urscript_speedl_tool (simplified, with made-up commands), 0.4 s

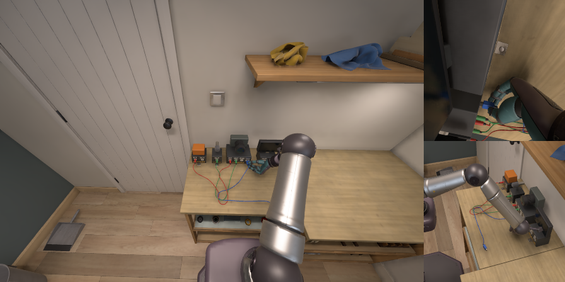R 254 760 584, -90 20 38, 14 97 -18, 6, tips 14 36 124, 23 56 125, 7 56 126, -11 43 56, -22 42 51. Base. Camera 801, 0 68 73, 100 0 0

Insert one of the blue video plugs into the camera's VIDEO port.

speedl(in_tool([0.012, -0.005, 0.005, -0.01, 0.01, 0.02]), a=5)
rq_move(255)
set_thumb([0.003, 0.013, -0.006])
set_index([-0.001, -0.006, -0.001])
set_middle([-0.001, -0.006, -0.004])
set_ring([0.000, 0.000, 0.000])
set_little([0.000, 0.000, 0.000])
set_base([0.000, 0.000, 0.000])
